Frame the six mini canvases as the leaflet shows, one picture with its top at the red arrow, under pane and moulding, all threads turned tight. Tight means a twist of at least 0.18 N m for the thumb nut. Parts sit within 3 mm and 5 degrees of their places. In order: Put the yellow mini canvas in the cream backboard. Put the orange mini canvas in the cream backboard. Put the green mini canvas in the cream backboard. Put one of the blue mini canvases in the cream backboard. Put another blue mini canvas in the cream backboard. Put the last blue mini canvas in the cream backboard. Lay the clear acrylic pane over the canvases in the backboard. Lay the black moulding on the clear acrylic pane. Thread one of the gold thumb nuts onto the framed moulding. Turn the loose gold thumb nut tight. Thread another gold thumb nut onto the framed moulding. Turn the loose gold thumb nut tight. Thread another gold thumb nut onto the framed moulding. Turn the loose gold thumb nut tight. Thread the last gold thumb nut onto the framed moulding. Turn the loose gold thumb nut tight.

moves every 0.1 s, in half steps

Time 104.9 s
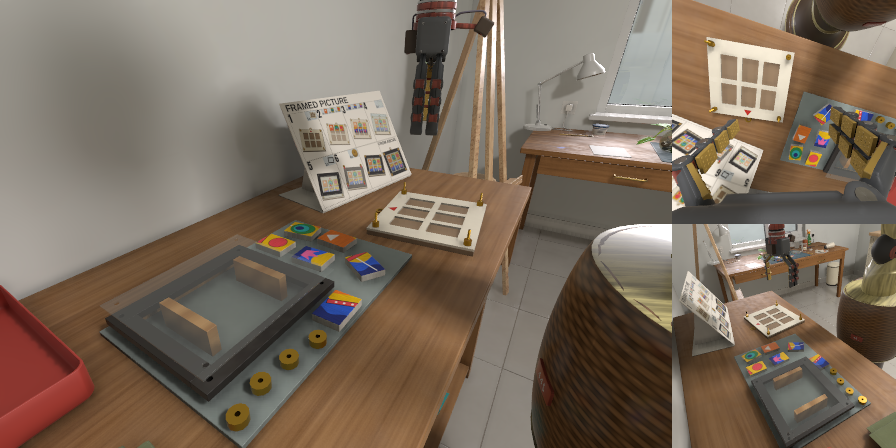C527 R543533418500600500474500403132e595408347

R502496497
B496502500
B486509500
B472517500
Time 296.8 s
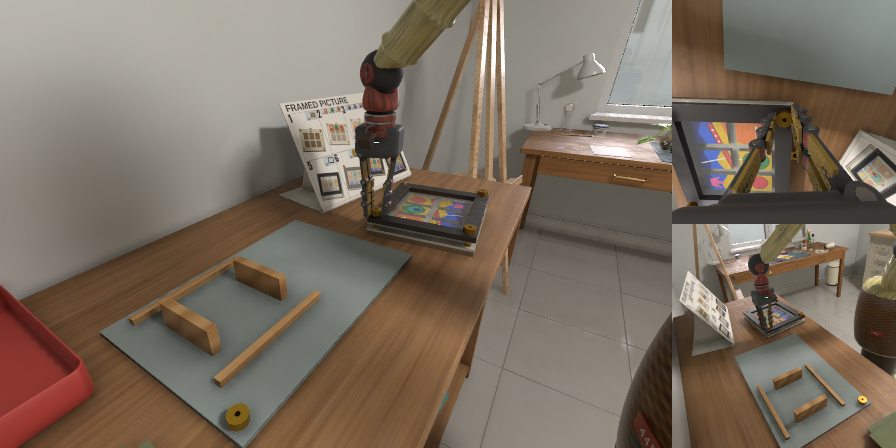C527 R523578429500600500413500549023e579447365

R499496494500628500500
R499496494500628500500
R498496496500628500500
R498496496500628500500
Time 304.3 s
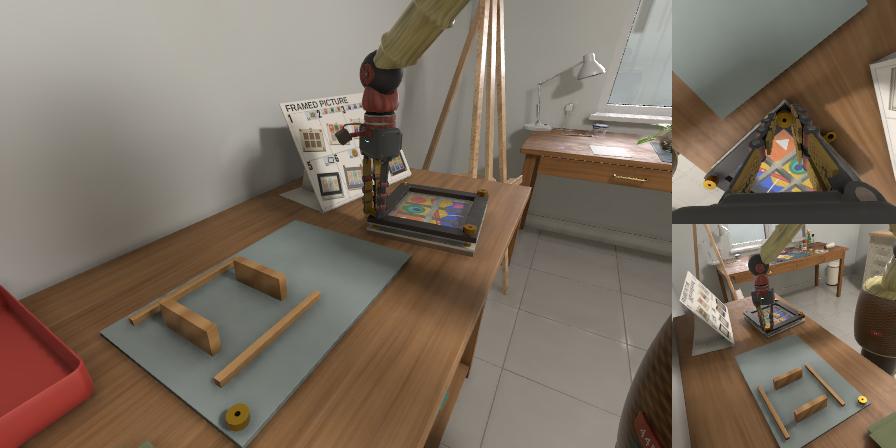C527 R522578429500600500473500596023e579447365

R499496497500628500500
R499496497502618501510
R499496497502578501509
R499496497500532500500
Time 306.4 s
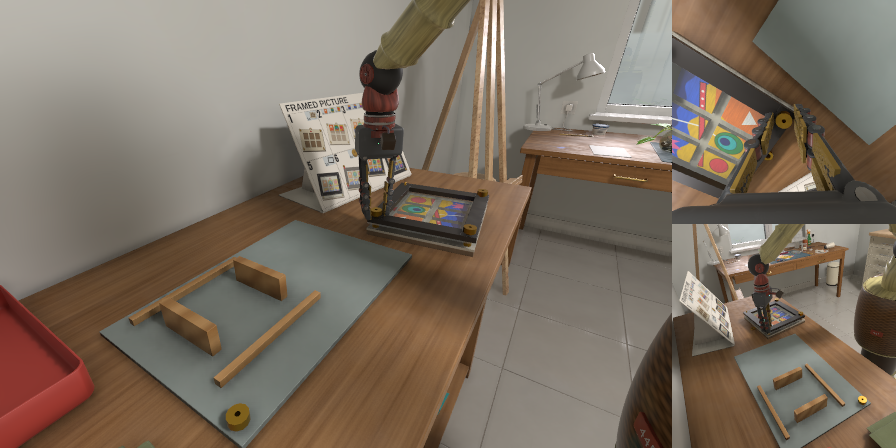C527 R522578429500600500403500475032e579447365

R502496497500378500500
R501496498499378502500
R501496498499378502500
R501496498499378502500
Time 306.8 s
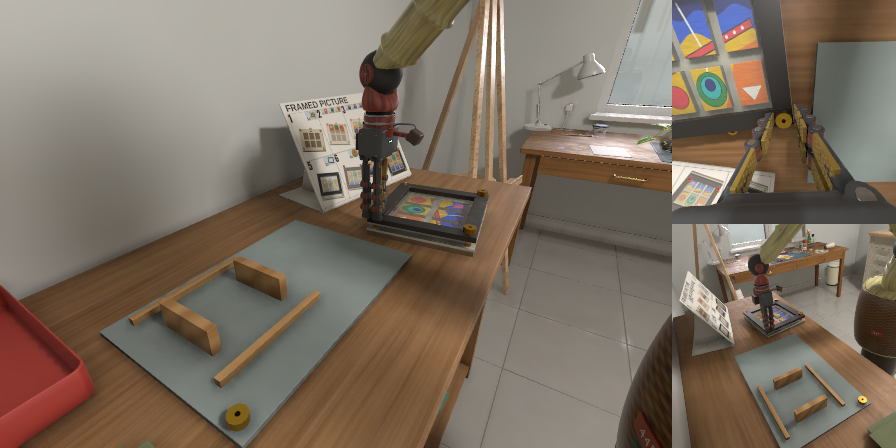C527 R522578429500600499456500410032e579447366

R502496497500380500500
R502496497500380500500
R502496497500378500500
R501496498499378502500
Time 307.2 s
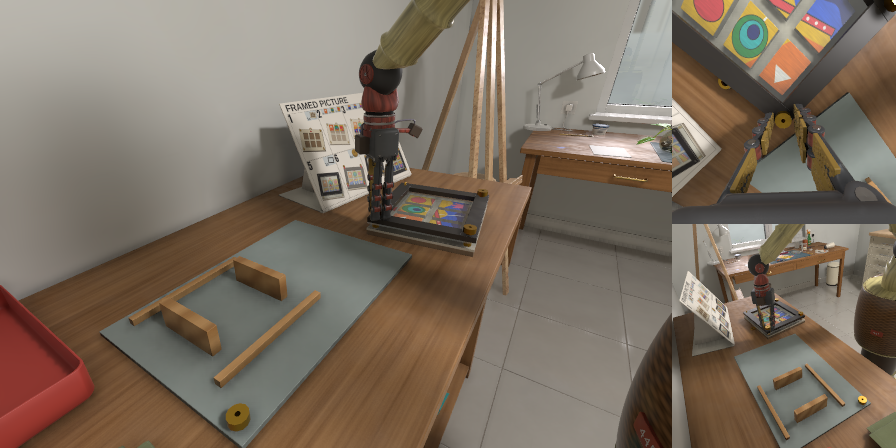C527 R522578429501600500539499408032e578447365

R501496498499378502500
R501496498499378502500
R502496497501378503500
R502496497501386503487
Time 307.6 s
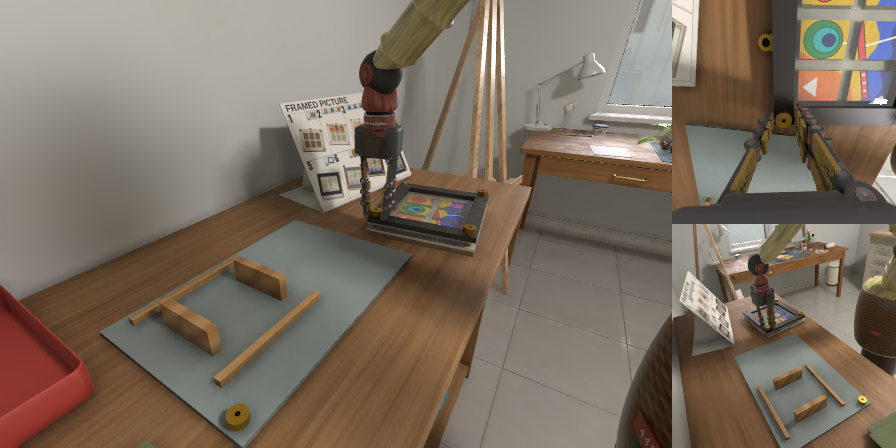C527 R522578429500600499595500470032e579447365

R502496497500426500500
hold
hold
hold
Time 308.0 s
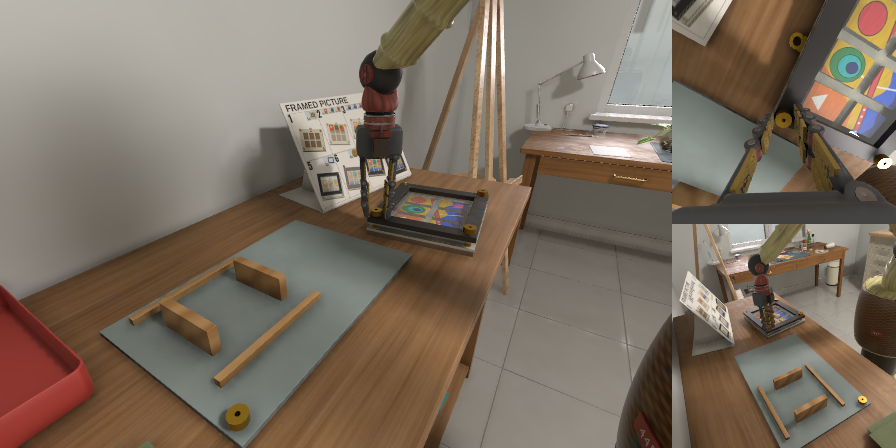C527 R522578429500600500600500502031e579447365

hold
hold
hold
hold
R501496498500500500494
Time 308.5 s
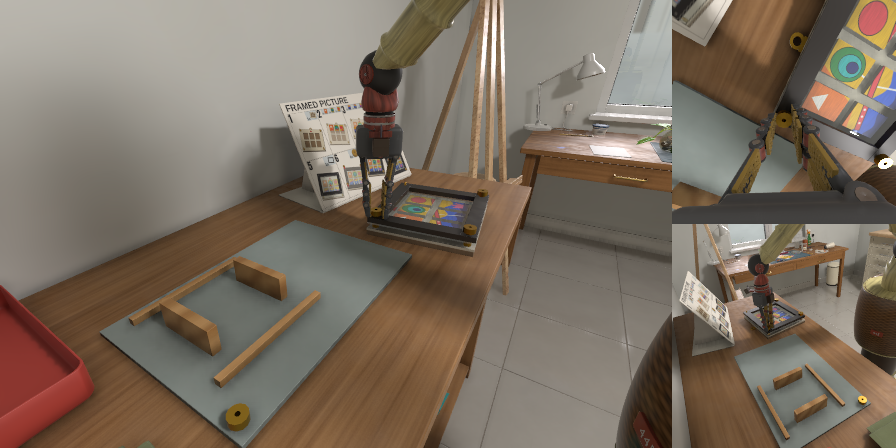C527 R522578429500600500600500502023e579447365

Re500516500
hold
hold
hold
hold
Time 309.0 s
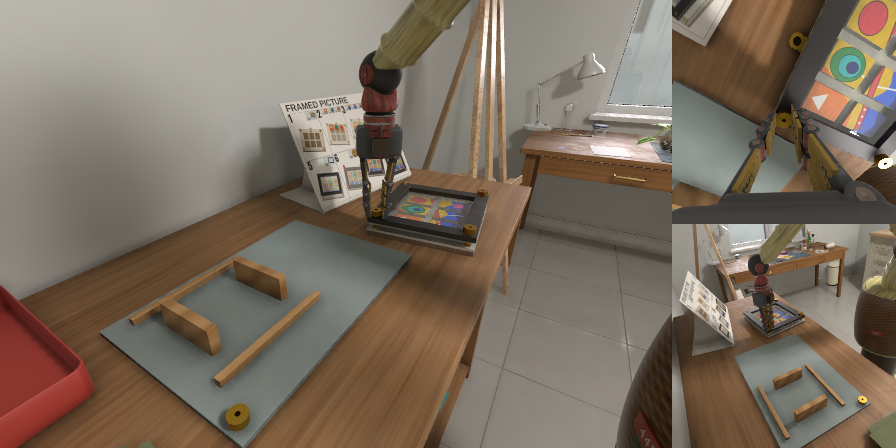C527 R522578429500600500600500502023e579448365

R502496497502546501500
R502496497502594501500
R502496497501618498500
R502496497501620498500
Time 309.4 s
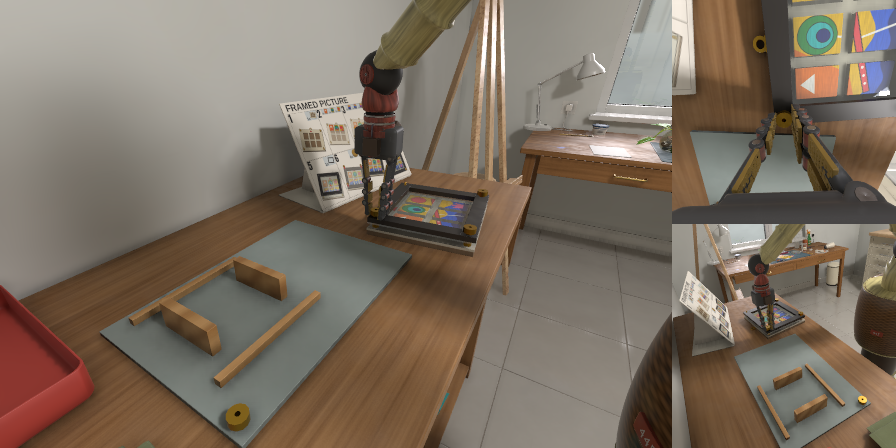C527 R522578429500600500582500443023e579448365

R502496497501620498500
R504496498501620498500
R504496498500620500500
R504496498500622500500
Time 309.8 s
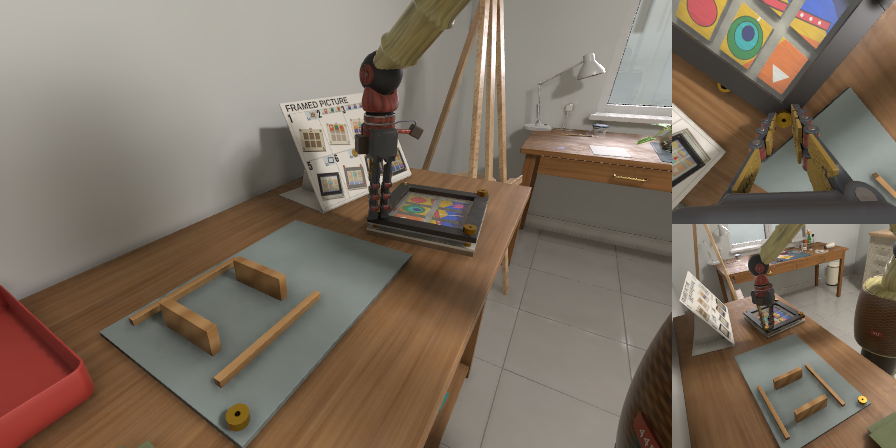C527 R522578429500600500512500401023e579448365

R504496498501622498500
R503496495501620498500
R503496495501620498500
R503496495501620498500
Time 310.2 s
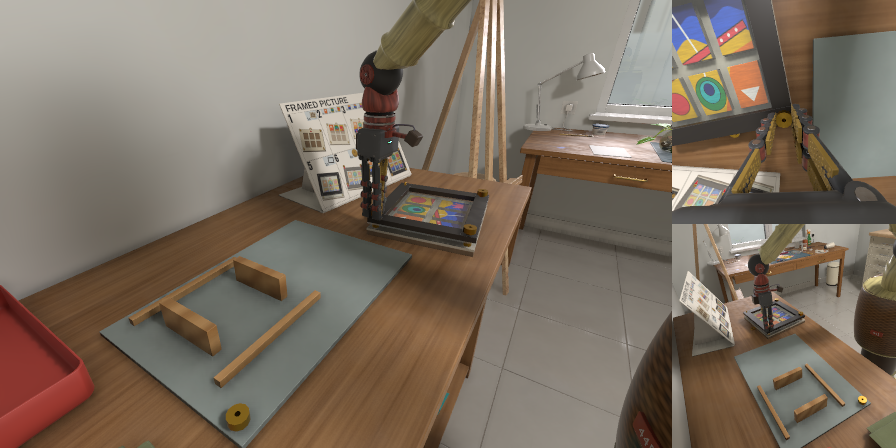C527 R522578429500600500433500426023e579448365

R503496495501620498500
R503496495501620498500
R503496495501620498500
R503494495499620497500
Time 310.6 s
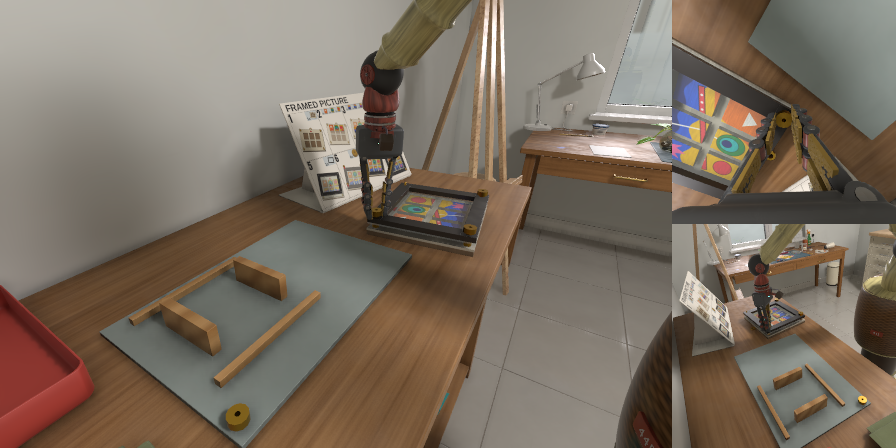C527 R522578429499600500400499501023e579448365

R503494495499622497500
R502494494499622497500
R501494496501620498500
R501494496501620498500
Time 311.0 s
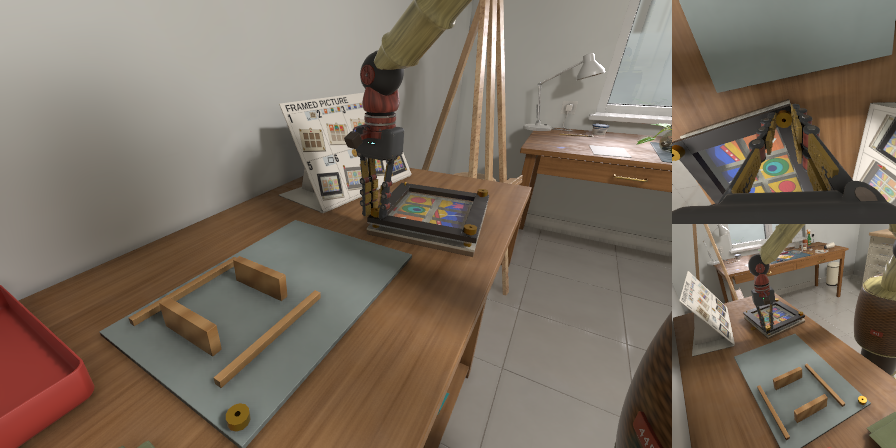C527 R522578429500600500434500575023e579447365

R501494496500622500500
R501494496500622500500
R499494497500622500500
R501494498500614500510
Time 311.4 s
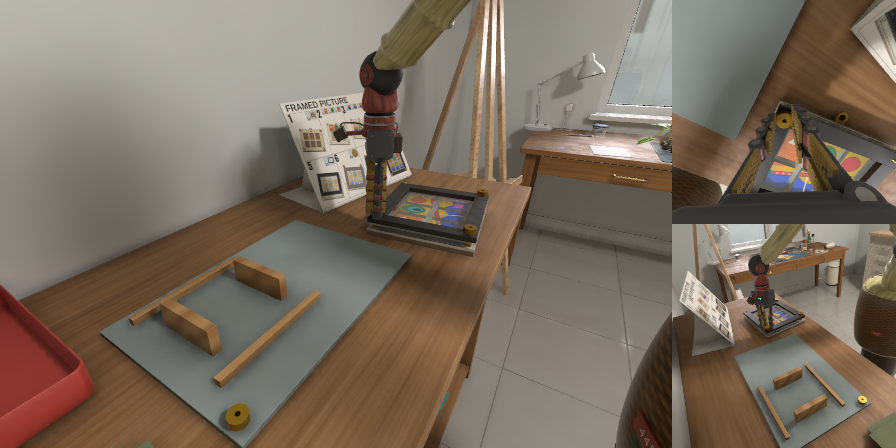C527 R522578429500600500513500599024e579448365

R501494498500576500508
hold
hold
R503494495500502500500
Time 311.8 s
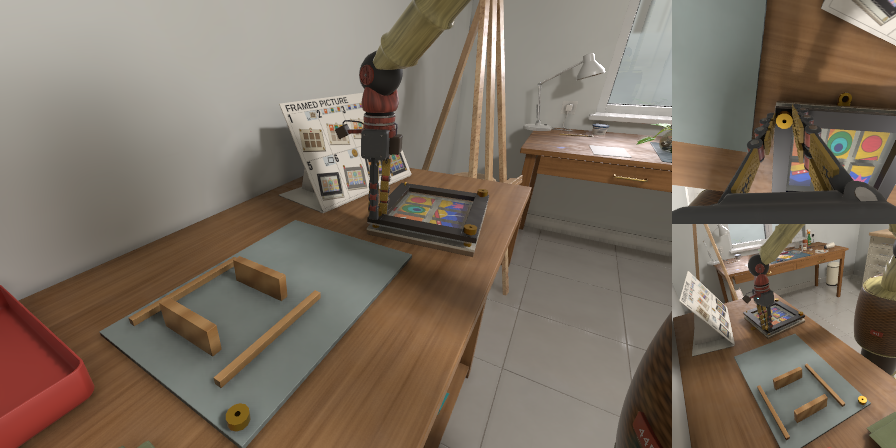C527 R522578429500600500535500594030e579448365

hold
hold
hold
hold
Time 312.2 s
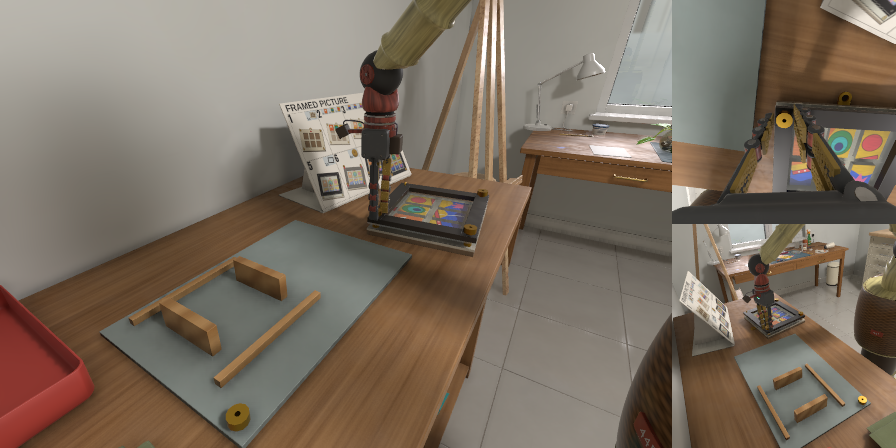C527 R522578429500600500535500593032e579448365

hold
hold
R502476497
R500458493500496500506
R492438480500484500500
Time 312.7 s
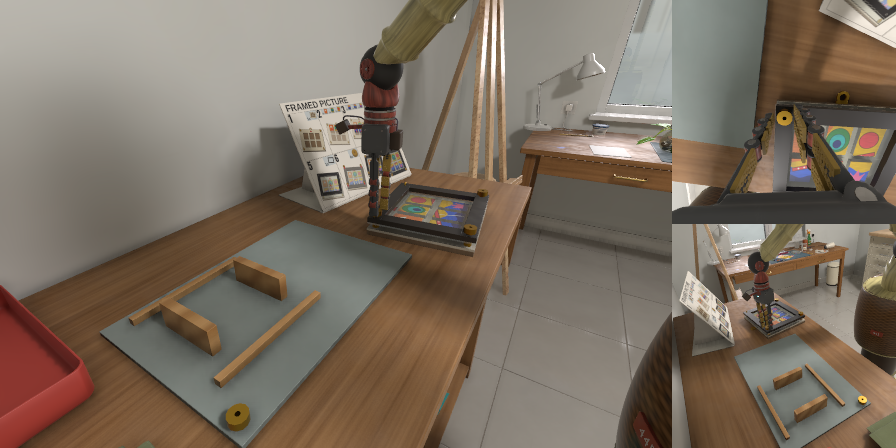C527 R522575429500600500535500594032e580445364

R486436459500468500500
R473450433500446500500
R466476412500428500500
R459494400498418499500
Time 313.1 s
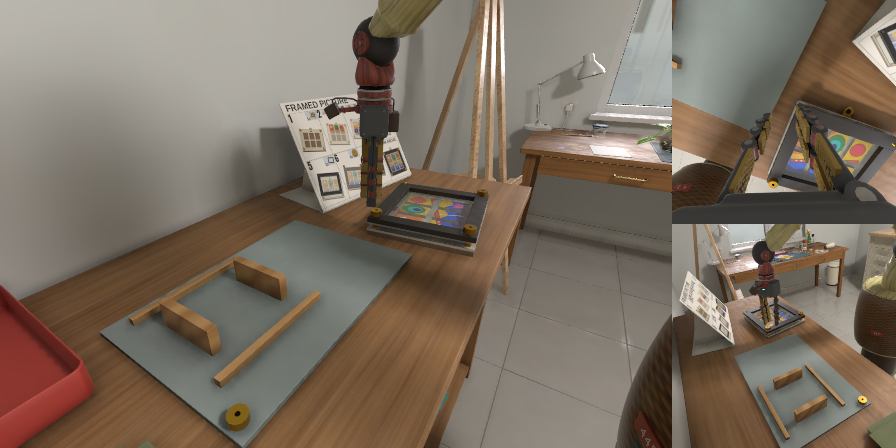C527 R517566417500600500501500600038e580438355

R458496402498418499500
R460496403498418499500
R461496401499418502500
R461496401499418502500
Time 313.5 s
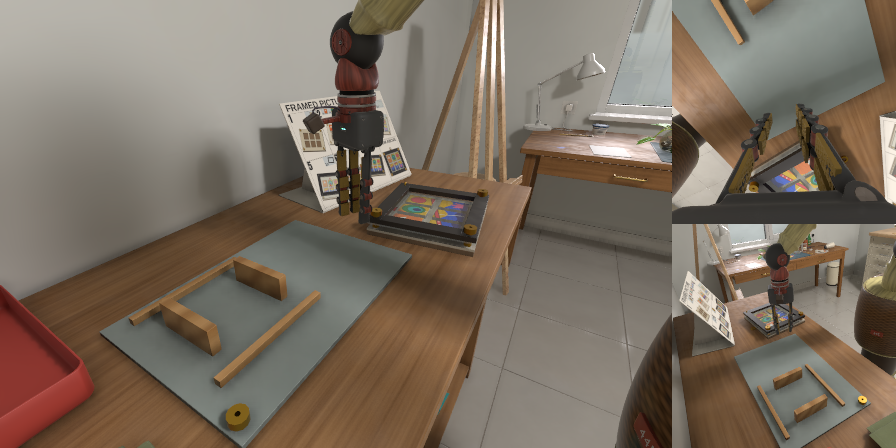C527 R508566397500600501445500584038e576435345

R461496401497418501500
R458496402498418499500
R458498402497418501500
R459498400499418502500
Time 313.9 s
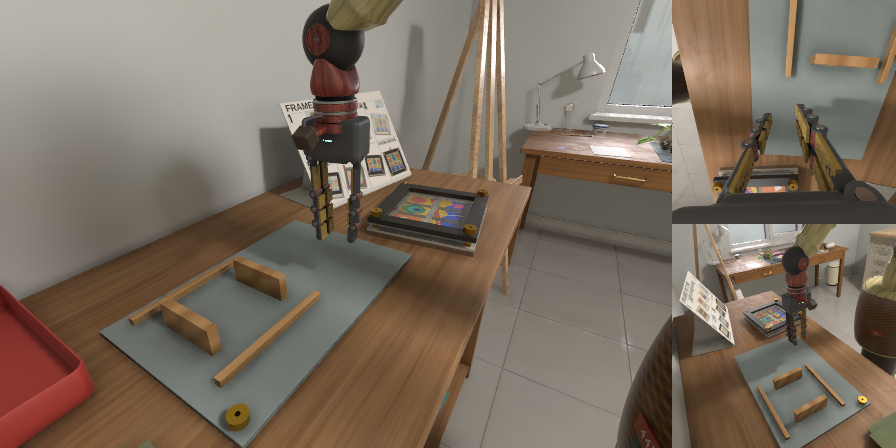C527 R500566377501600500408500539038e573434336

R461496401499418502500
R461494401499418502500
R460496403498418499500
R460498403498418499500
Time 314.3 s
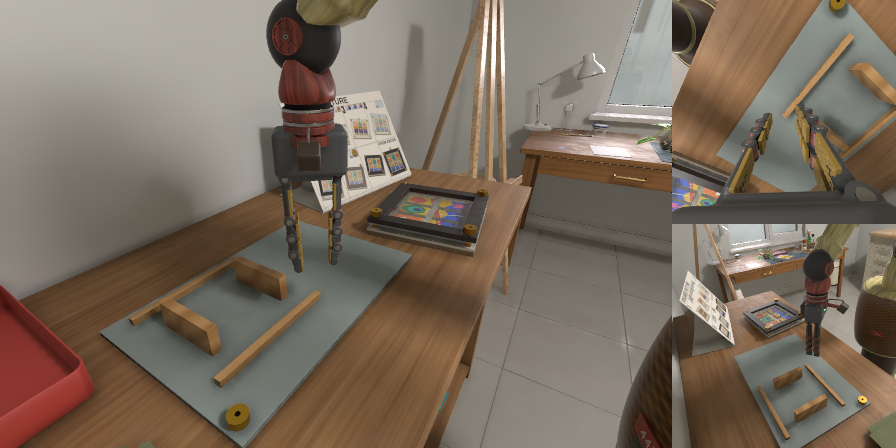C527 R491566357500600501402500482038e569433327

R460498403497418501500
R461498404497418501500
R461496404497416501500
R461498404497416501500
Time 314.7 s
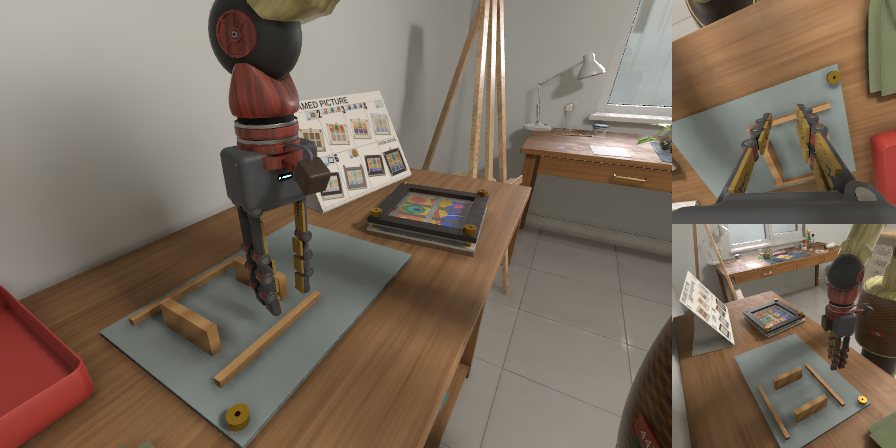C527 R483566337501600501428501430038e565434318

R460498405497418501500
R459502407499420502500
R463512412499424502500
R475538433497442501500
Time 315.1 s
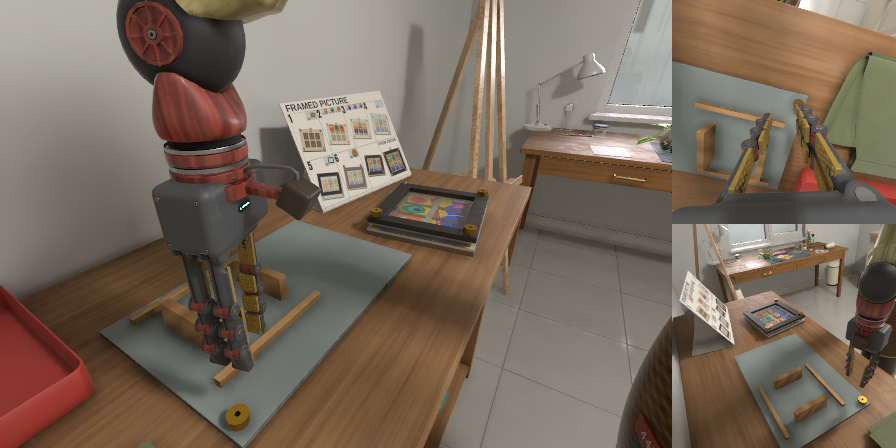C527 R474567317500600501477501403038e559437309

R486558459497464501500
R496564485497484501500
R499550497
R503526502499500502500
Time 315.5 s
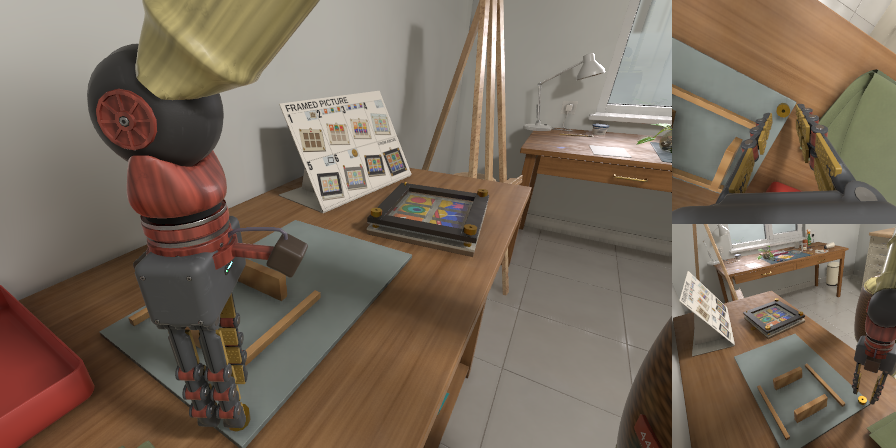C527 R472579312501600500494500400038e553444307

hold
hold
hold
hold
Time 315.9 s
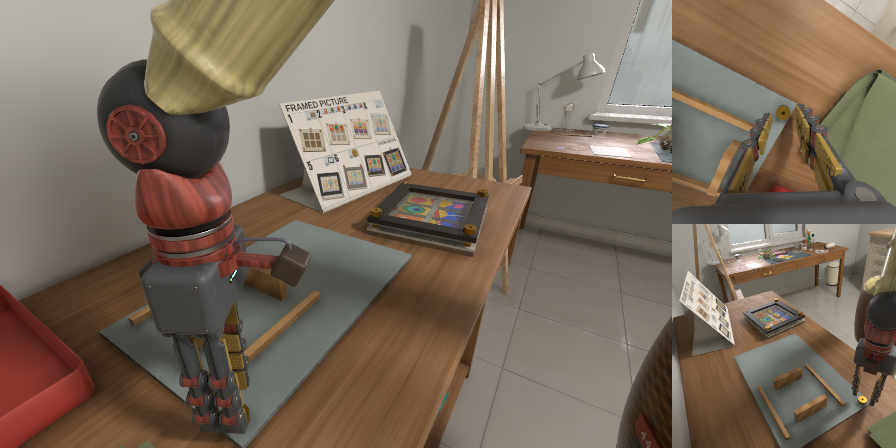C527 R472580312500600500494500400038e553445307

hold
hold
R502496504
hold
hold
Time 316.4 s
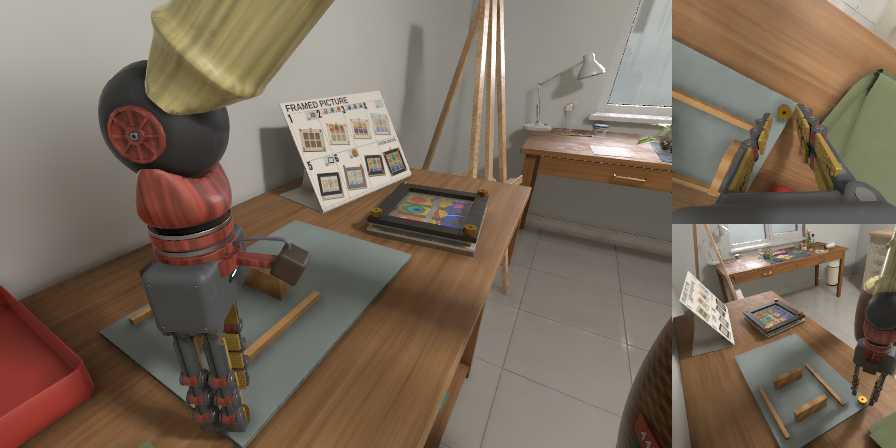C527 R472580312500600500494500400038e553445307

hold
R504510501
R504524501
R506532502
R504528501502500501482
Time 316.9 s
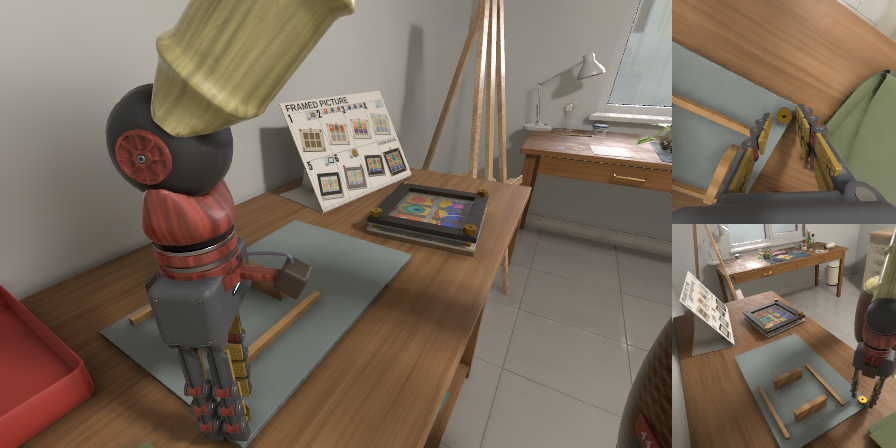C527 R472585312500600500494500400038e551447307

R504516501
hold
hold
hold
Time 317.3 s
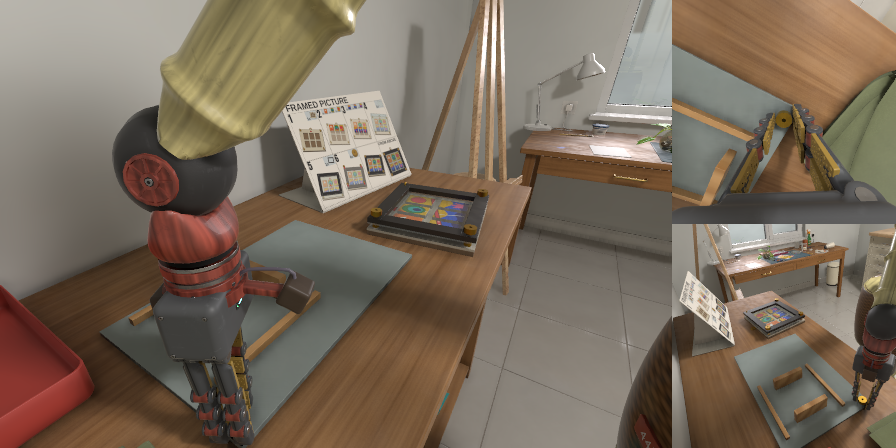C527 R472587312500600501494501400024e551448307

hold
hold
R503496502500500500495
R503494502
R502478501
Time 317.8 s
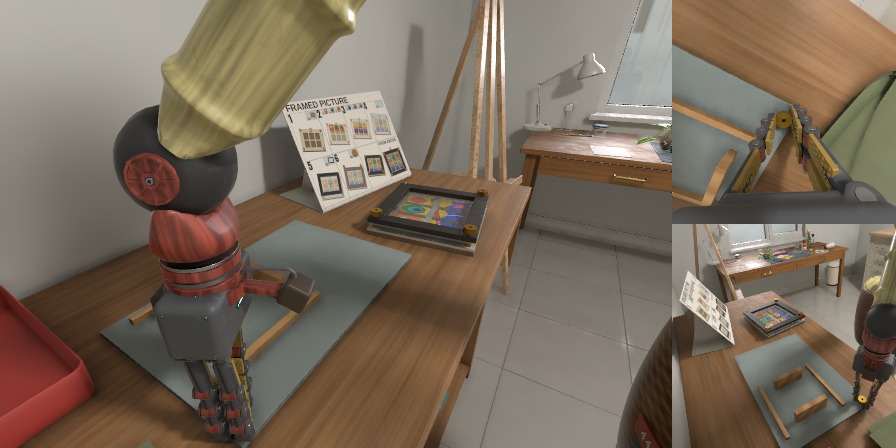C527 R472587312500600501494501400023e551448307

R502456501
R503432502
R507420507498498499500
R512418522498494499500
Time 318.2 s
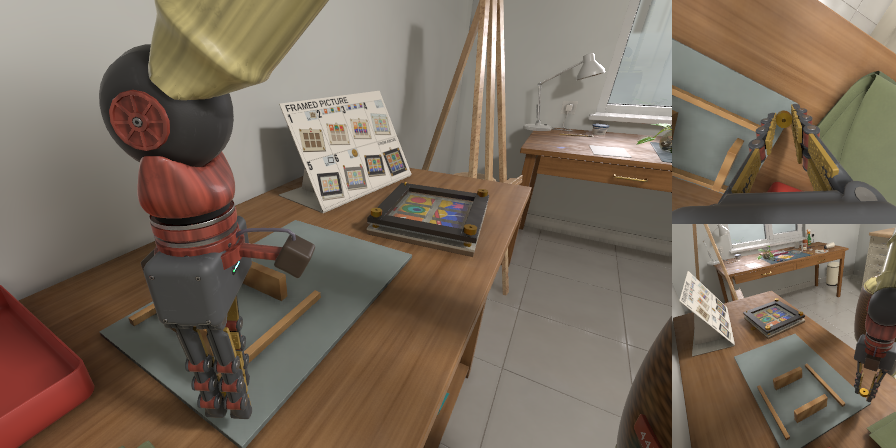C527 R473576312500600501494501400023e555442307

R522428546498486499500
R538454579500476500500
R549476606500470500500
R558492621500466500500
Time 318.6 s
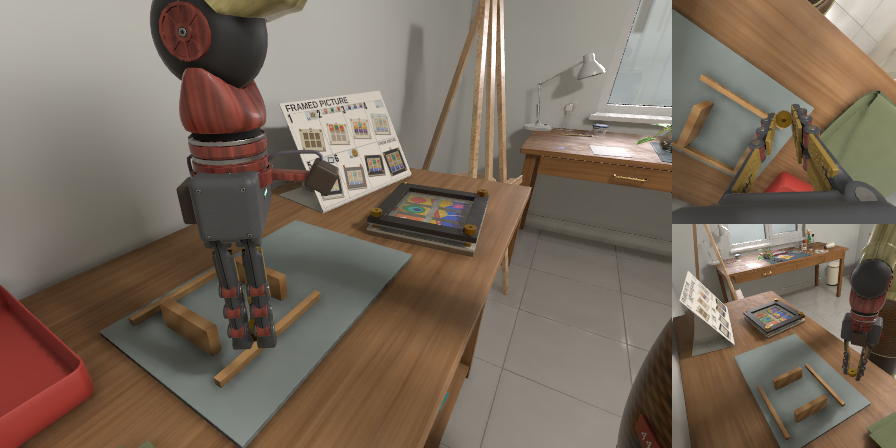C527 R479566326500600500509500400023e563435313

R559494624501464498500
R560496622501462498500
R558496621501462498500
R560498622503464499500
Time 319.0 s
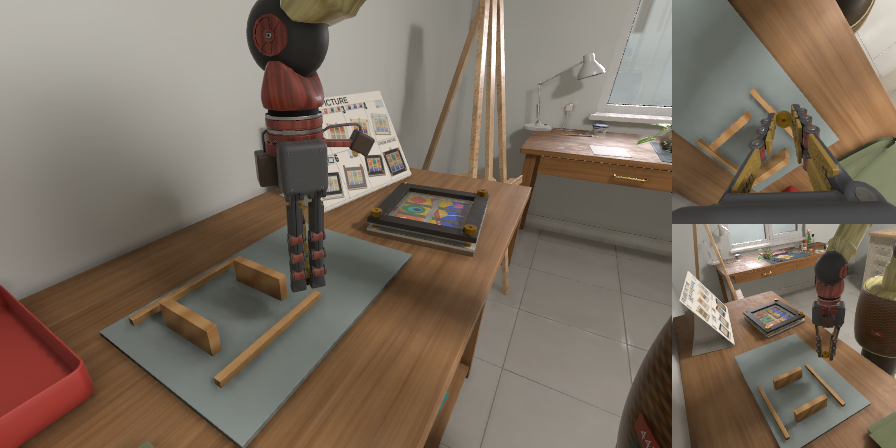C527 R490566351500600499535499406023e569432325

R559498624503464499500
R560498622500462500500
R557496623500462500500
R557498623503464499500
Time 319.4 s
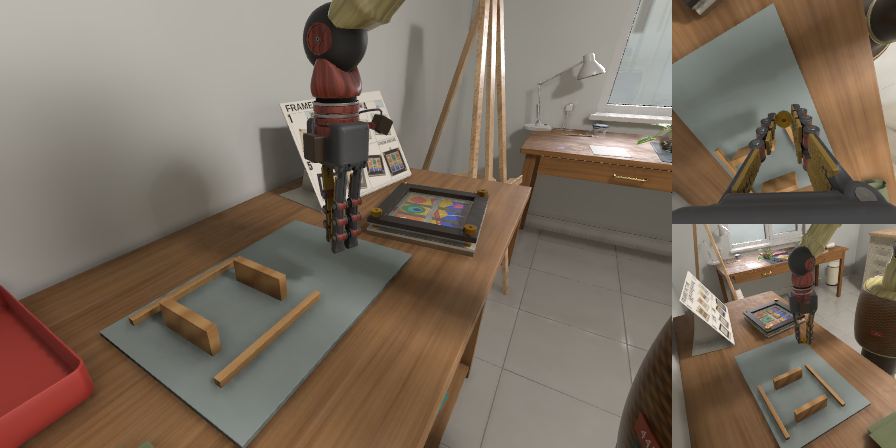C527 R502566376500600499558499418023e574432336

R558496621503464499500
R559496620503464499500
R558496621503462499500
R557498623503462499500
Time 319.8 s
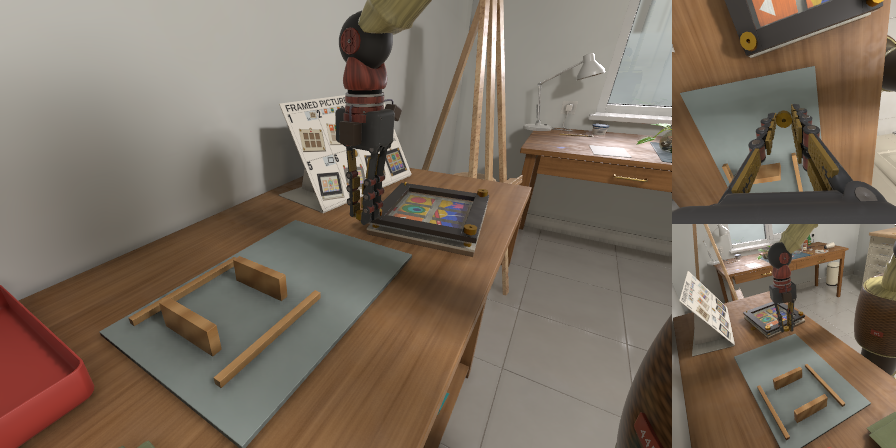C527 R514566401500600499577500436023e579435348

R557498623502464501500
R556498620500464500500
R557496619503464499500
R557496619503462499500
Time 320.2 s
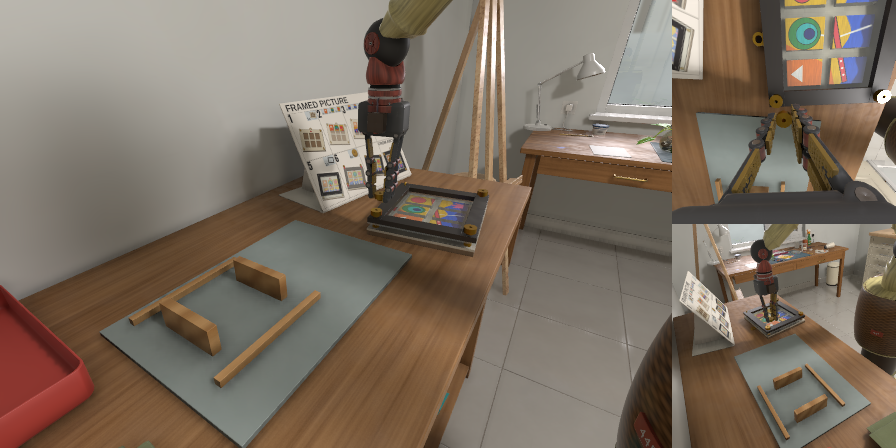C527 R525566427500600499591500458023e583440361

R557496619503462499500
R556496620503464499500
R556496620503464499500
R556496620502464501500
